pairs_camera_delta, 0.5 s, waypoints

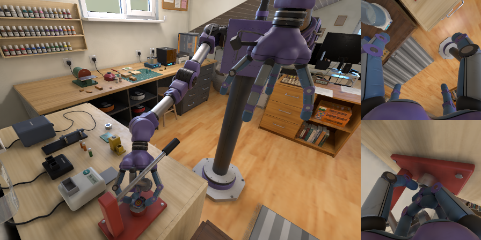R -154 287 562, -1 95 -31, 100 -1 -5, 45, tips 0 -23 161, -16 0 145, 0 41 168, 25 0 111. L 224 -55 459, -6 85 53, -79 -36 49, 195, tips 0 110 179, 110 0 179, 0 -110 179, -110 0 179. Camera 604, 6 -85 -53

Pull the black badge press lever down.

R: position x=-1 y=-9 z=+5 grip=+11 thumb thumb_x=+0 thumb_y=-6 thumb_z=+1 index index_x=-3 index_y=+0 index_z=-4 middle middle_x=+0 middle_y=+5 middle_z=+1 ring ring_x=+1 ring_y=+0 ring_z=+2 | L: position x=+0 y=+0 z=+0
